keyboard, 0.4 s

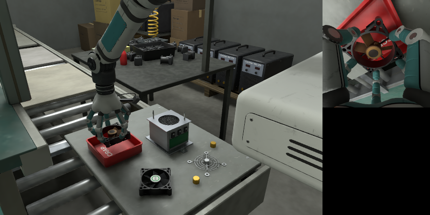R -185 477 779, 0 100 -1, -79 0 -61, 95, tips 0 -59 146, 49 -16 146, 32 44 147, -32 44 147, -50 -16 146. Base. Camera 566, 0 44 90, 100 1 0

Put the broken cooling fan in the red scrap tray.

> a1 f20 x15
